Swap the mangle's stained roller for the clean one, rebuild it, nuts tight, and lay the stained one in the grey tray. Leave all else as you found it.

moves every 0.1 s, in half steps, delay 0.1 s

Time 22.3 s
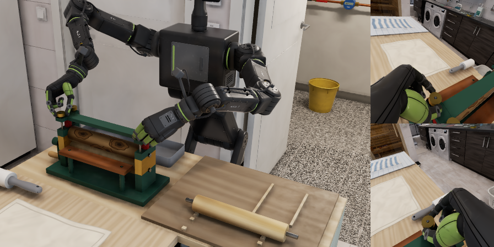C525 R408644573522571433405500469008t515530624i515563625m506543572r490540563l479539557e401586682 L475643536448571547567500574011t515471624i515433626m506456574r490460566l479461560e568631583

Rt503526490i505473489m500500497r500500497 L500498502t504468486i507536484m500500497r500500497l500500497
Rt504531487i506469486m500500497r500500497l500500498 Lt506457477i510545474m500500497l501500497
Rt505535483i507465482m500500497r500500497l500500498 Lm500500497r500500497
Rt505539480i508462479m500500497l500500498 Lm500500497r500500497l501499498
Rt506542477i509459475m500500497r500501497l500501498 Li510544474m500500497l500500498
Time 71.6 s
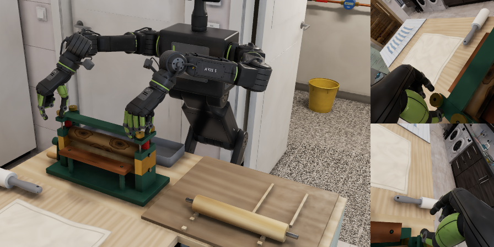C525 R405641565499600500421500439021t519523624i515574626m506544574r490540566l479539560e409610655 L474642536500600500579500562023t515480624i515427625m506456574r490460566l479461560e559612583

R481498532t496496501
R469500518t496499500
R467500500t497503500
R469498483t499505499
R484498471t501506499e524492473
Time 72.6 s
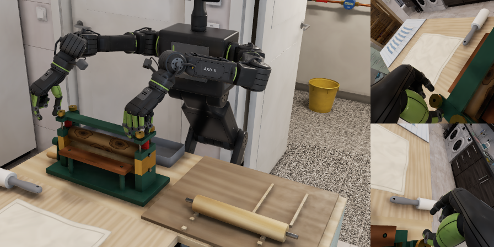C525 R401641563500600500421500439016t516528623i515574626m506544574r490540566l479539560e411610653 L473642536500600500579500562023t515480624i515427625m506456574r490460566l479461560e559612583

R527500541t499491502
R514498548t498493501
R504498532t497496501
Rt498500500
Rt499502500
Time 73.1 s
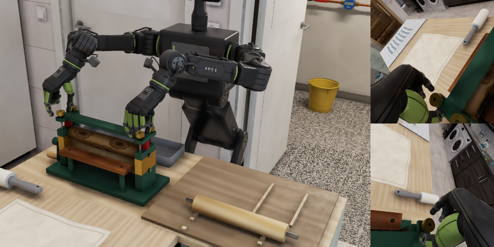C525 R406641571499600500421499439026t516517625i515574626m506544574r490540566l479539560e407611658 L473642536500600499579501562023t515480624i515427625m506456574r490460566l479461560e559612583

R502498501
R499498504
R481498505
R464498503
R459498494
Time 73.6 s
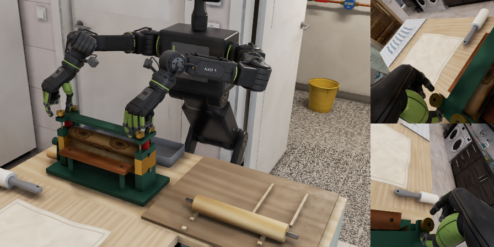C525 R404642571500600500421500439025t515519625i515574626m506544574r490540566l479539560e406611659 L474642536500600499579500562023t515480624i515427625m506456574r490460566l479461560e559612583

R467498482t500504499
R484498469
R504498466t503503499
R522498474e527490475
R536496487t504499500
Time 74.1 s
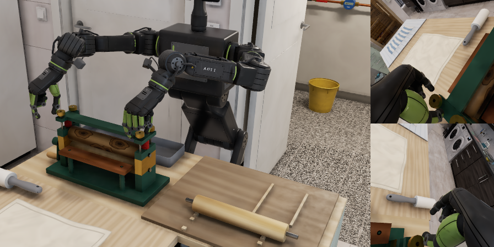C525 R398642564500600501421500439020t513524624i515574626m506544574r490540566l479539560e411610654 L473642536500600500579500562023t515480624i515427625m506456574r490460566l479461560e559612583

R541496506t503496501
R536498522t501494501
R519500534t498492502
R501500539t497494501
R481500532t495496501
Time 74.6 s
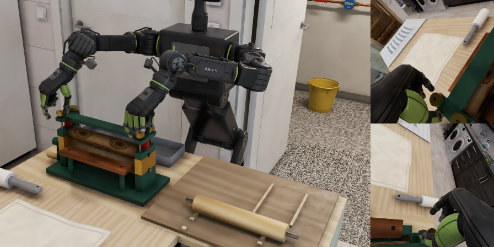C525 R406641567499600500421499439024t519519625i515574626m506544574r490540566l479539560e408610657 L474642536500600499579501562023t515480624i515427625m506456574r490460566l479461560e559612583

R469498518t495499500
R467498498t497503499
R471498483t499505499
R487498472t501505499
R502496468t502504500
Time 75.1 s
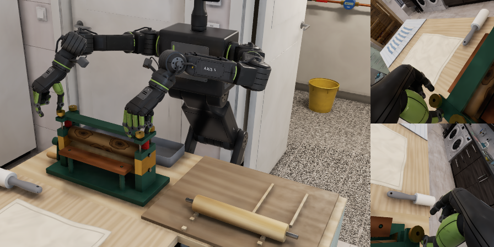C525 R398642568500600500421500439026t512518624i515574626m506544574r490540566l479539560e408611657 L473642536500600499579500562023t515480624i515427625m506456574r490460566l479461560e559612583

R522496474t504503500
R536498487
R541498506t504497501
R536498522t503493501
R519498536t500490502
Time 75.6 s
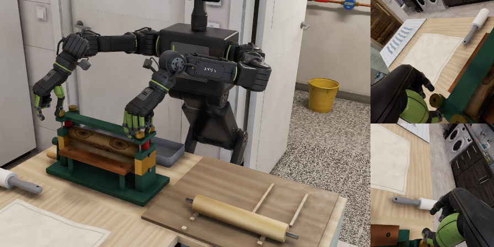C525 R404641564500600500421500439017t518527624i515574626m506544574r490540566l479539560e411610654 L474642535500600500579500562023t515480624i515427625m506456574r490460566l479461560e559612583

R501498539t498493501e477498524
R481500532t496496500
R469500518t496499500
R467500500t497502500
R471498484t498505500
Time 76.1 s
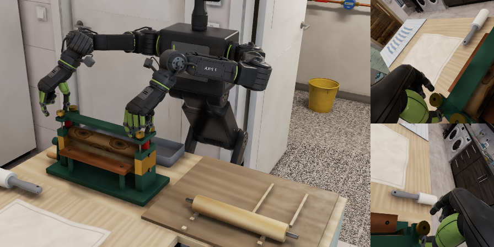C525 R401641570500600500421500439030t514514625i515574626m506544574r490540566l479539560e406610659 L474642536500600499579501562023t515480624i515427625m506456574r490460566l479461560e559612583

R484498471t500507499
R502498467
R522498474t504504499
R536496487t505501500
R539496507
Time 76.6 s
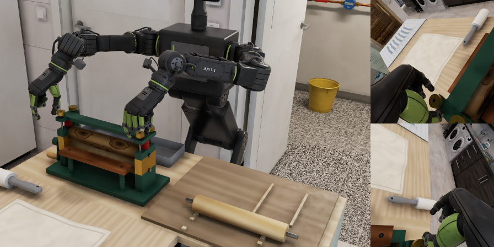C525 R399641563500600500421500439018t513525623i515574626m506544574r490540566l479539560e412610653 L473642536500600500579500562023t515480624i515427625m506456574r490460566l479461560e559611583

R537498524t503495501
R521500536t499492502
R501498539t498493501
R481498532t496496501
R467500518t496499500
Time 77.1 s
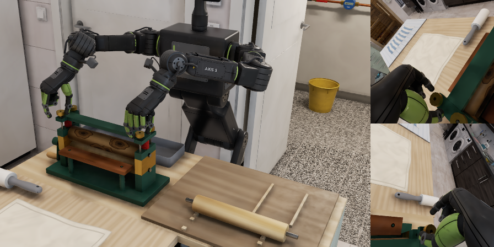C525 R405641569499600500421499439026t518517625i515574626m506544574r490540566l479539560e407611658 L474642536500600499579501562023t515480624i515427625m506456574r490460566l479461560e559611583

R465500500t496502500e499498502
R469500485t498505500e511496487
R487498472t501506500e523494476
R502498468t503506499
R520496474
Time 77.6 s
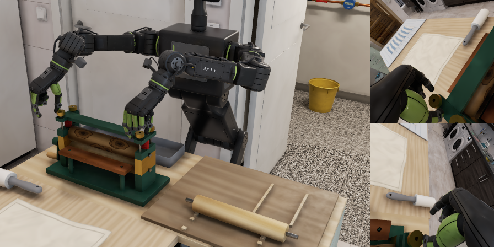C525 R397642566500600501421500439024t510520625i515574626m506544574r490540566l479539560e410610655 L473642536500600500579500562023t515480624i515427625m506456574r490460566l479461560e559612583

R536496487t505500500
R539496507
R534498522t501495501
R517498535t499493501
R499498539t497494501
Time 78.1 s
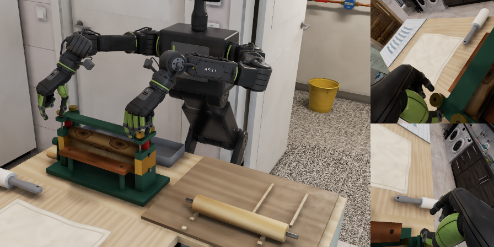C525 R406641565499600500421500439020t519523624i515574626m506544574r490540566l479539560e409610655 L474642536500600500579500562023t515480624i515427625m506456574r490460566l479461560e559611583

R481498532t496497500
R469500518t496500500
R465500500t497503499
R469500483t499505499
R484498471t501505500
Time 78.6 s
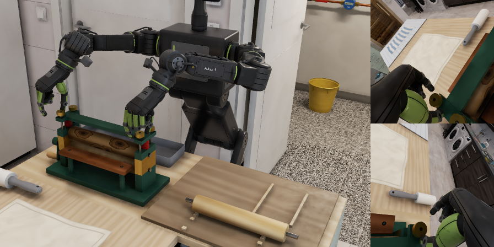C525 R399641570500600500421500439027t512516624i515574626m506544574r490540566l479539560e407611658 L473642536500600499579500562023t515480624i515427625m506456574r490460566l479461560e559612583

R502496468t503504500
R523496476t504502500
R534496487t504500500
R538498505t504497501
R534498522t502494501e492496508
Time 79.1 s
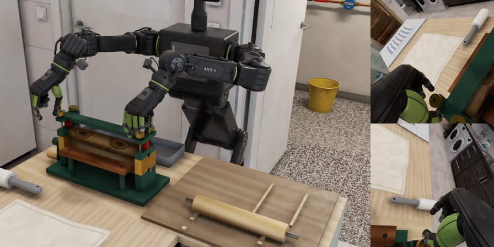C525 R402641563500600500421500439017t516527623i515574626m506544574r490540566l479539560e412610653 L473642536500600500579500562023t515480624i515427625m506456574r490460566l479461560e559612583

R519498536t499492502
R501498539t497493501
R481500532t495496500
R467500518
R465500500t497502500
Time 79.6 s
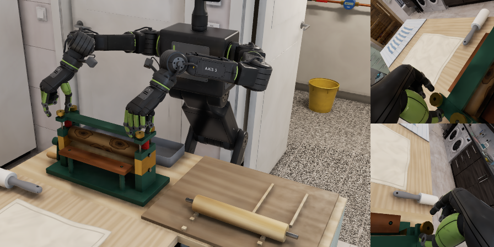C525 R403641570499600500421500439029t516515625i515574626m506544574r490540566l479539560e406610659 L474642536500600499579501562023t515480624i515427625m506456574r490460566l479461560e559612583

R471498483t499505500
R486498470t501505500
R504498468t503505500
R523496476t504503500
R536496487t505500500
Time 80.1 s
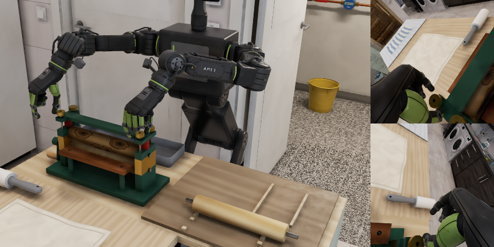C525 R398642564500600500421500439021t512523624i515574626m506544574r490540566l479539560e411610654 L473642536500600500579500562023t515480624i515427625m506456574r490460566l479461560e559612583

R538498505t503497500
R536498522t501494500
R525498541t499492501
R514498548t497494501e474498527
R504498534t496497500
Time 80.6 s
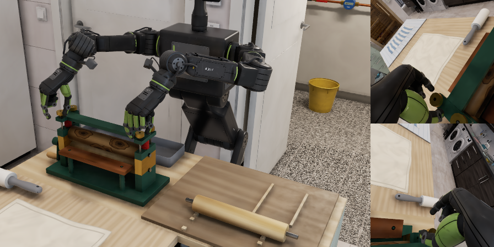C525 R406641568499600500421499439024t518520624i515574626m506544574r490540566l479539560e407610658 L474642536500600499579501562023t515480624i515427625m506456574r490460566l479461560e559612583

R503498512t498500500
Rt499501500
Rt500502500
hold
hold
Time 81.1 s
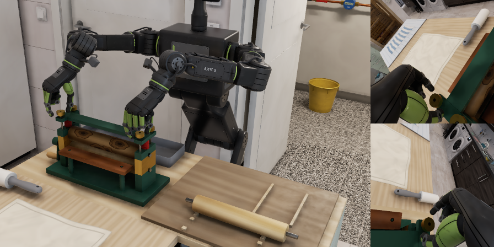C525 R406642570500600500421500439024t515520625i515574626m506544574r490540566l479539560e407610659 L474642536500600500579500562023t515480624i515427625m506456574r490460566l479461560e559612583

R481498505
R461498501
R459498492
R467498482
R484500471t503505500
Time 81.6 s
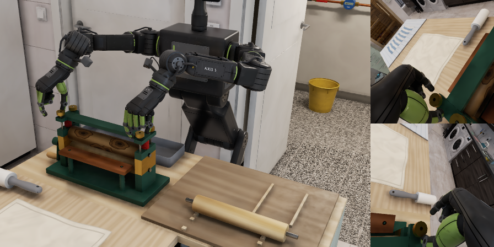C525 R399641570500600501421500439027t512517625i515574626m506544574r490540566l479539560e407611658 L474642536500600499579501562023t515480624i515427625m506456574r490460566l479461560e559612583

R504500466t504504500
R522498474
R536496487t504499500
R540496504t503496501
R538496521t501493501
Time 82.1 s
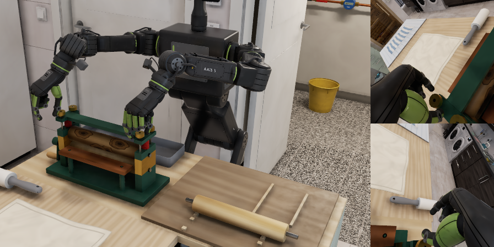C525 R402642563500600500421500439017t517527624i515574626m506544574r490540566l479539560e411610653 L473642536500600500579500562023t515480624i515427625m506456574r490460566l479461560e559612583

R521498534t498492501
R501498537t497494500
R481500530t496497500
R469498518t497500500e487496516
R467498500t497502500
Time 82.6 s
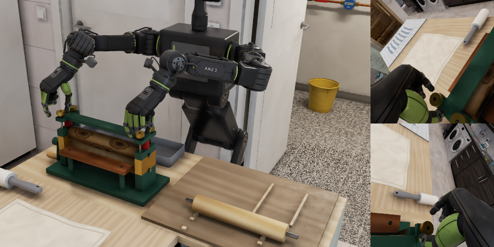C525 R403641570499600500421500439029t516515625i515574626m506544574r490540566l479539560e406611659 L474642536500600499579501562023t515480624i515427625m506456574r490460566l479461560e559612583

R471498483t499505500
R486498470t501505499
R504498468t503505499
R522496474
R535496485t505500501
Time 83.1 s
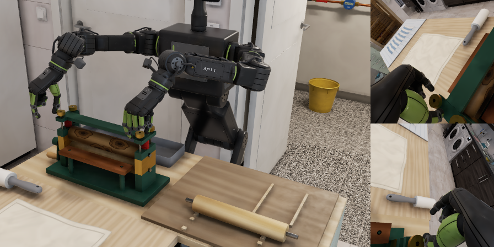C525 R398642564500600500421500439020t512523623i515574626m506544574r490540566l479539560e411610654 L473642536500600500579500562023t515480624i515427625m506456574r490460566l479461560e559612583

R538496505t503497501
R536498522t502495501
R519498536t499493501
R501498539t497494501
R481498532
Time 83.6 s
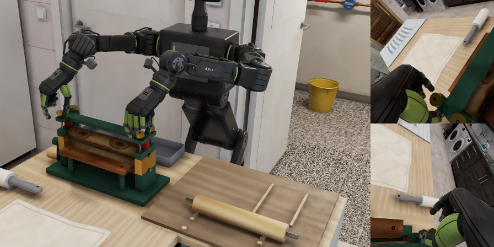C525 R406641567499600500421499439024t519520624i515574626m506544574r490540566l479539560e408611657 L474642536500600499579501562023t515480624i515427625m506456574r490460566l479461560e559612583

R469500518t496499500
R467500498t497502500
R471498483t499504500
R486498470t501505500
R504496468t503504499
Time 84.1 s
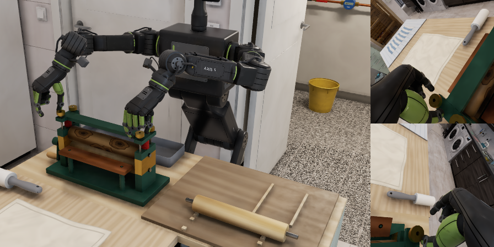C525 R398641568500600500421500439026t512518625i515574626m506544574r490540566l479539560e408611657 L473642536500600499579500562023t515480624i515427625m506456574r490460566l479461560e559612583

R522496474t504503499e527490477
R535496485t505499500
R539496507
R535498524t501495501
R517500535t498493501
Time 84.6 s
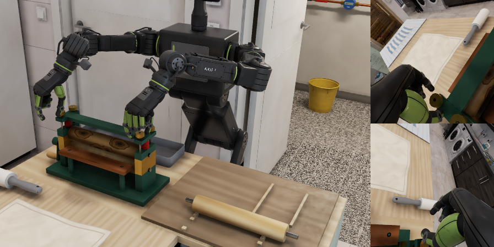C525 R404641564500600500421500439019t518524624i515574626m506544574r490540566l479539560e411610654 L474642536500600500579500562023t515480624i515427625m506456574r490460566l479461560e559611583

R499500537
R481500532t496497500
R469498518t496500500
R465498500t497503500
R469498485t499505500
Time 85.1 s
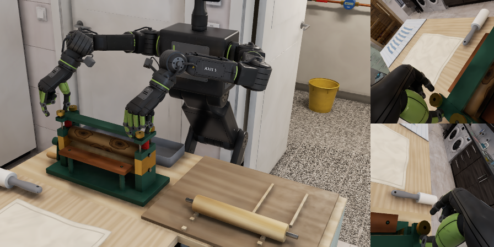C525 R401641570500600500421500439029t513515625i515574626m506544574r490540566l479539560e406611659 L474642536500600499579501562023t515480624i515427625m506456574r490460566l479461560e559612583

R484498471t501506500
R504498466t503505500
R522498474
R536496487t504500500
R539496507t504497500
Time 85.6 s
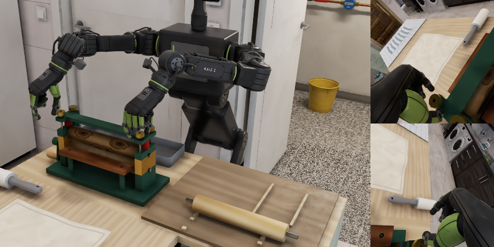C525 R400641563500600500421500439018t513526624i515574626m506544574r490540566l479539560e412610653 L473642536500600500579500562023t515480624i515427625m506456574r490460566l479461560e559612583

R537498524t503494501
R519500536t499492501
R501498539t498494501e477498524
R481498532t496496500
R469498518t496499500
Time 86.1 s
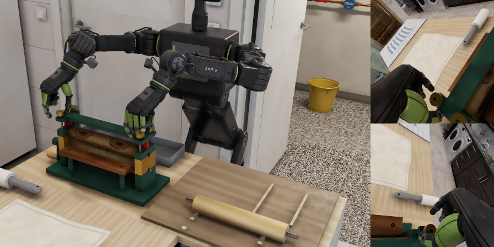C525 R405641569499600500421499439026t518517625i515574626m506544574r490540566l479539560e407610658 L474642536500600499579501562023t515480624i515427625m506456574r490460566l479461560e559611583

R467500498t497502499
R471498483t499504499
R485498473t501506499
R502498468t503505500
R522498474t504504500
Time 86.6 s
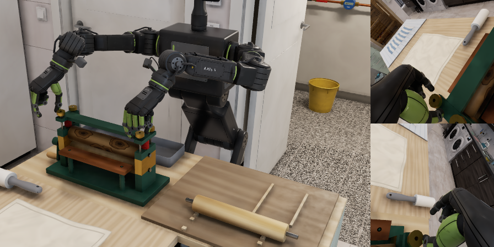C525 R397642566500600501421500439024t511520624i515574626m506544574r490540566l479539560e410610655 L473642536500600499579500562023t515480624i515427625m506456574r490460566l479461560e559612583

R535496485
R540496504t504497501
R539498523t502494501
R527498541t499492502
R514498546t498494501
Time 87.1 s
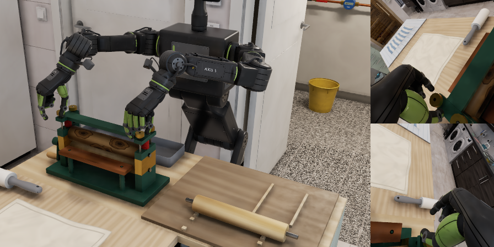C525 R406641565499600500421500439021t518523624i515574626m506544574r490540566l479539560e409611656 L474642536500600500579500562023t515480624i515427625m506456574r490460566l479461560e559611583

R504498532t497496501
Rt498500500
R503500503
Rt499502500e502494500
hold
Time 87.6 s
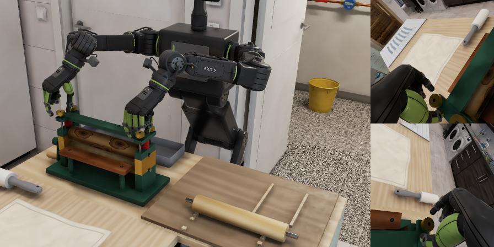C525 R407642571500600500421500439025t515519625i515574626m506544574r490540566l479539560e407611659 L473642536500600500579500562023t515480624i515427625m506456574r490460566l479461560e559612583

Rt500501500
R497496503
R480498503
R463498501
R459498494
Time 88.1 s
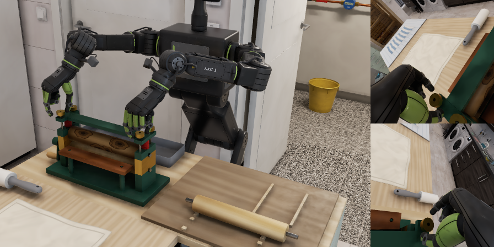C525 R404641571500600500421500439025t515519625i515574626m506544574r490540566l479539560e406610659 L474642536500600499579501562023t515480624i515427625m506456574r490460566l479461560e559612583

R467498482t501503499
R484498471t503505499
R504498466
R522498474
R536496487t503499500
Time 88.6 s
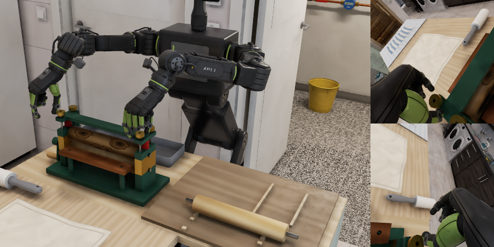C525 R398642564500600501421500439020t514524624i515574626m506544574r490540566l479539560e411610654 L473642536500600500579500562023t515480624i515427625m506456574r490460566l479461560e559612583

R539496507t503496501
R536498522t501494501
R521500534t498492502
R503498538t496494501
R481498532t495496500
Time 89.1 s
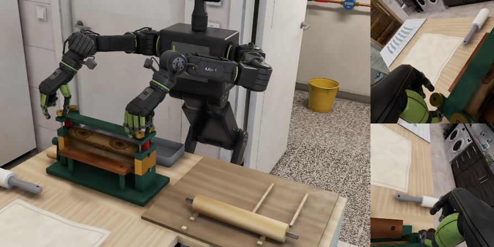C525 R406641567499600500421499439024t519519625i515574626m506544574r490540566l479539560e408611657 L474642536500600499579501562023t515480624i515427625m506456574r490460566l479461560e559612583

R469500518t495499500e487496516
R467500500t497502499
R471498483t499504500
R486498470t501505500
R504498468t502504500
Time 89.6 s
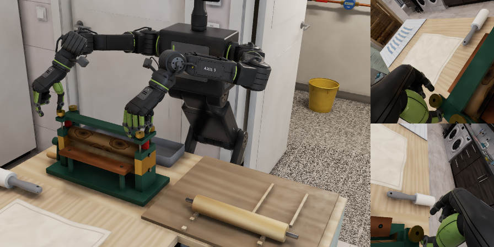C525 R397641568500600500421500439026t511517624i515574626m506544574r490540566l479539560e408610657 L473642536500600499579500562023t515480624i515427625m506456574r490460566l479461560e559612583

R523496476t504503500
R536496487t505500500
R538496505t504497500
R536498522t502494501
R519498536t499492501
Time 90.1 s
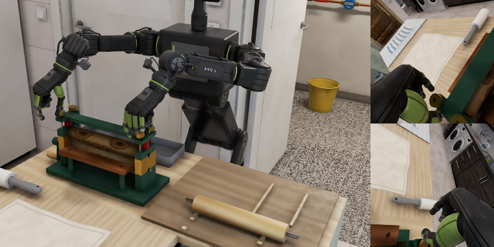C525 R404641564500600500421500439018t518525624i515574626m506544574r490540566l479539560e411610654 L474642536500600500579500562023t515480624i515427625m506456574r490460566l479461560e559612583

R501498539t497494501
R481500532t496496500
R469500518t496500500
R467498500
R471498483t499504500
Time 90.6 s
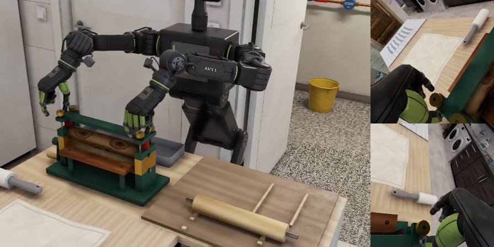C525 R401641571500600500421500439029t514515625i515574626m506544574r490540566l479539560e406611659 L473642536500600499579501562023t515480624i515427625m506456574r490460566l479461560e559612583

R486498470t501505499
R504498468t502505499
R523496476t504503500
R536496487
R538496505t503497501e505494497
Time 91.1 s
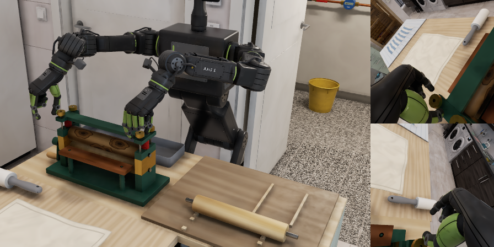C525 R400641563500600500421500439019t514525623i515574626m506544574r490540566l479539560e412610653 L473642536500600500579500562023t515480624i515427625m506456574r490460566l479461560e559612583

R534498522t502494501
R519498536t499492501
R502498541t498493501
R481498532t496496500
R469500518t496499500
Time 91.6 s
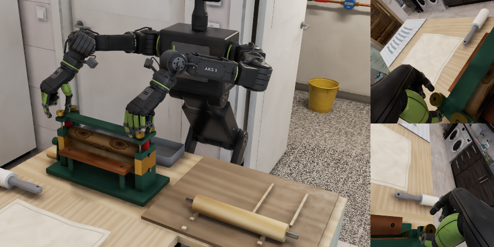C525 R405641569499600500421499439026t518517625i515574626m506544574r490540566l479539560e407610658 L474642536500600499579501562023t515480624i515427625m506456574r490460566l479461560e559611583

R467500498
R471498483t499504500
R487498472t501505500
R502498468t503505500
R522496474t504504500
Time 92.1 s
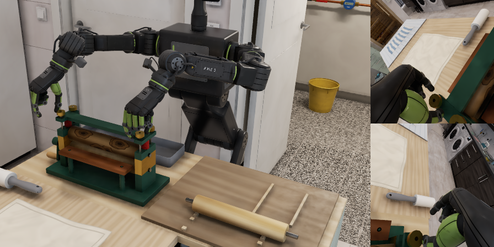C525 R397641566500600501421500439024t511520624i515574626m506544574r490540566l479539560e410610655 L473642536500600499579500562023t515480624i515427625m506456574r490460566l479461560e559612583

R535496485t505501500
R538498505t504498500
R536498522t502495501
R521498536t499492501
R502498541t498493501e476498527
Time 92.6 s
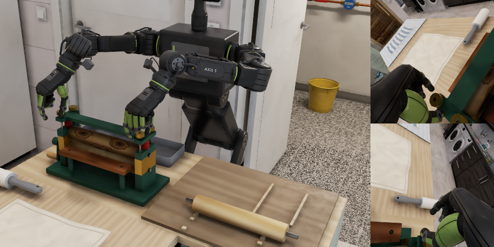C525 R405641565499600500421500439020t519524624i515574626m506544574r490540566l479539560e409611655 L474642536500600500579500562023t515480624i515427625m506456574r490460566l479461560e559611583

R481498532t496495500
R469498518t496499500
R465498500t497502499
R469498483t499505499
R486498470t501505500
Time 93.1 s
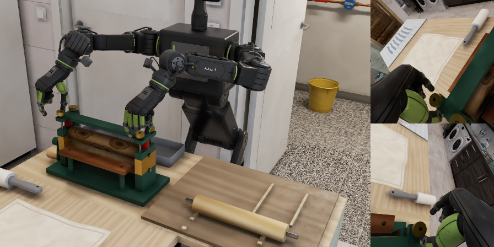C525 R399641570500600500421500439028t513516624i515574626m506544574r490540566l479539560e407610658 L473642536500600499579500562023t515480624i515427625m506456574r490460566l479461560e559612583

R504498468t502504500
R522498474t504503500
R536498487
R539498507t504497501
R537498524t502494501
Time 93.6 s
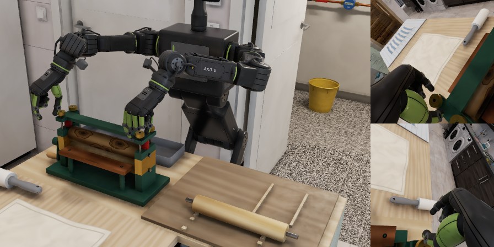C525 R402641563500600500421500439016t516527623i515574626m506544574r490540566l479539560e411610654 L473642536500600500579500562023t515480624i515427625m506456574r490460566l479461560e559612583

R527498541t499491502
R514498546t497494501
R504500532t496496501
Rt498500500
Rt499502500
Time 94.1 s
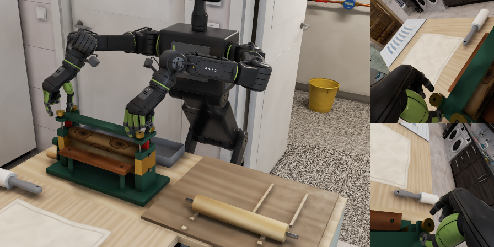C525 R406641571499600500421499439026t516518625i515574626m506544574r490540566l479539560e407611658 L473642536500600499579501562023t515480624i515427625m506456574r490460566l479461560e559612583

R504498501t500503499
R503496503
R497496505e500492502
R481498505
R463500501
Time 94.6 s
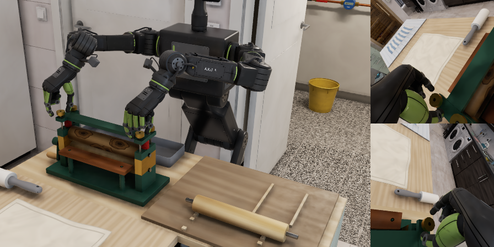C525 R406641571500600500421500439023t515521624i515574626m506544574r490540566l479539560e406610659 L474642536500600499579500562023t515480624i515427625m506456574r490460566l479461560e559612583

R461500491
R467498482
R486498470t503504500
R504498466t503503500
R522498474t504501501
